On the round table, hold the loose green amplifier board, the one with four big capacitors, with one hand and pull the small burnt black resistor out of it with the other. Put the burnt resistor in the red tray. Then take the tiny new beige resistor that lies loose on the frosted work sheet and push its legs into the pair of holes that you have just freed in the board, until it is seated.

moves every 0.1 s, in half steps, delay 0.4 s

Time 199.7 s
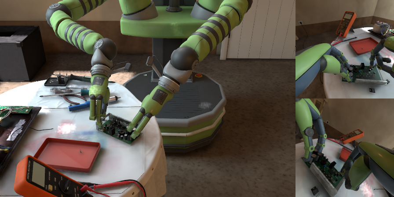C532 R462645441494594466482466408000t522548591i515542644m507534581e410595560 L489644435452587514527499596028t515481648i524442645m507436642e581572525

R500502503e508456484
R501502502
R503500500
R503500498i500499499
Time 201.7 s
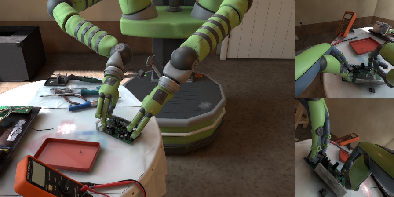C532 R466646441482589459480456413000t522548591i515541643m507534581e415583553 L489644435452587514527499596028t515481648i524442645m507436642e581572525

R501502502
hold
R499500498i500500501
hold
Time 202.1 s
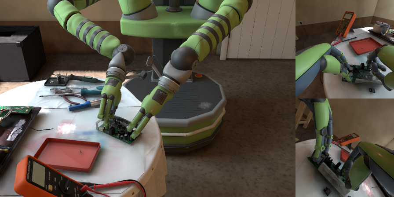C532 R467647441482589459480456413000t522548591i515542644m507534581e416581552 L489644435452587514528499596028t515481648i524442645m507436642e581572525

R498498497
R499498496
Ri500500499
R499498496
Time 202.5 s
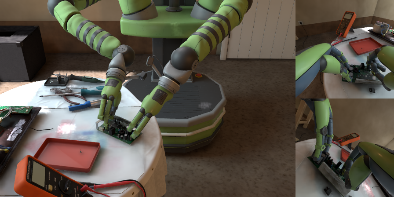C532 R467647441482589459480456413000t522548591i515542644m507534581e416581552 L489644435452587514527499596028t515481648i524442645m507436642e581572525

hold
R499498498
hold
hold
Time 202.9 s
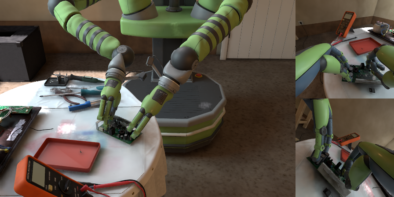C532 R467647440482589459480456413000t522548591i515541644m507534581e416581552 L489644435452587514527499596028t515481648i524442645m507436642e581572525

R501494502
R505490504
R510490507
R513494511
R512500509 Lt502474499m500504499
R508504507
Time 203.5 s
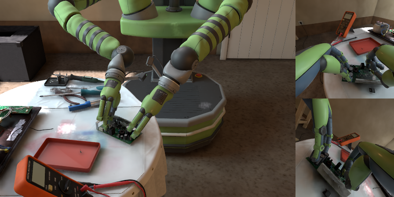C532 R466647440482589459480456413000t522548591i515541643m507534581e416581552 L489644435452587514527499596028t515481648i524442645m507436642e581572525

hold
R501504502
hold
R499500498
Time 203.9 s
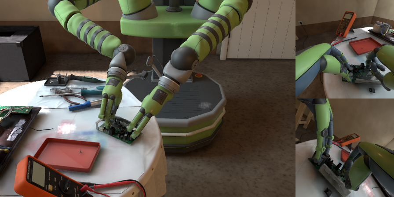C532 R468647441482589459480456413000t522548591i515541643m507534581e416581551 L489644435452587514527499596028t515481647i524442645m507435642e581572525

R498500497i500501501
hold
R499500496
R499500496
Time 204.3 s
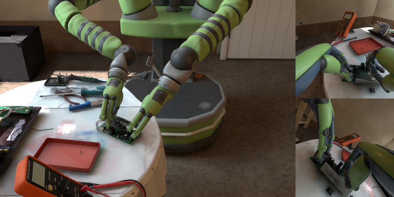C532 R468647441482589459480456413000t522548591i515541643m507534581e416581551 L489643435452587514527499596028t515481647i524442645m507435643e581572525

R499500496
R496500495
Ri499501501
R498500497
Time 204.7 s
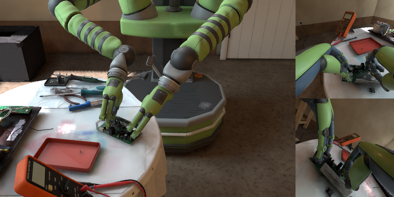C532 R468647441482589459480456413000t522548591i516541644m507534581e417581551 L489644435452587514527499596028t515481647i524442645m507435643e581572525

R499498498
hold
hold
R501496502i500500499
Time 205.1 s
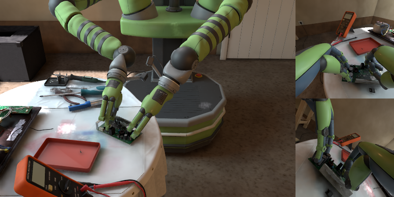C532 R468648440482589459480456413000t522548591i515542644m507534581e417581551 L489644435452587514527499596028t515481647i524442645m507435643e581572525

R501492502
R499490506
R499488508
R497488510
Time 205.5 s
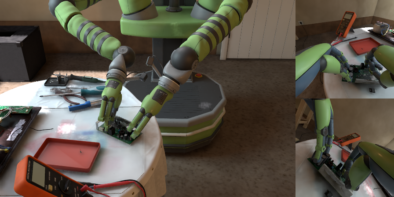C532 R467648439482589459480456413000t522548591i515542644m507534581e417581551 L489644435452587514527499596028t515481647i524442645m507435643e581572525

R499490508
hold
hold
hold
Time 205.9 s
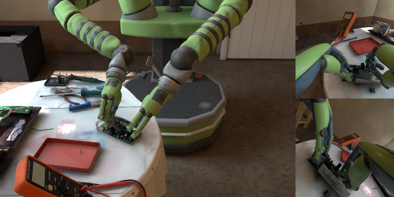C532 R467646440482589459480456413000t522548591i515542644m507534581e416580551 L489643435452587514527499596028t515481647i524442645m507435643e581572525

R500476503502498499500
R497456502504494495500
R491430504506490491500e473456517
R480420510508486487500e458448531
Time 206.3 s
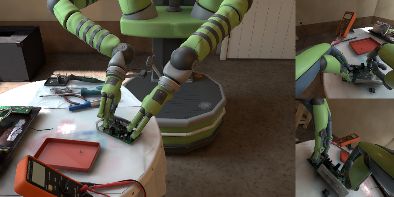C532 R467646441482589459480456413000t522548591i515542644m507534581e416580552 L489643435452587514527499596028t515481647i524442645m507435643e581572525

R458424521510484483500e441446551 Le497510500
R435436533510482480500
R418452543510480480500
R410464546510480480500
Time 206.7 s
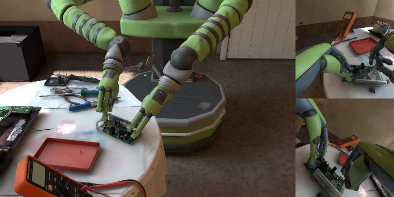C532 R466637442487591461482459411000t522548591i515542644m507534581e412574554 L489644435452587514527499596028t515481647i524442645m507435643e581572525

R410470546510480480500
R413472544510482480500
R422474540510482483500
R430476537508484484500
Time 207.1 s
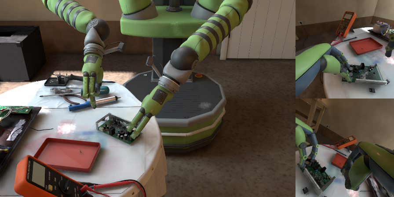C532 R454628448501594466488466407000t522548591i515542644m507534581e399564567 L489643435452587514527499596028t515481647i524442645m507435643e581573525

R441480531506488488500 L502502503
R452482526504490489500
R470488517
hold
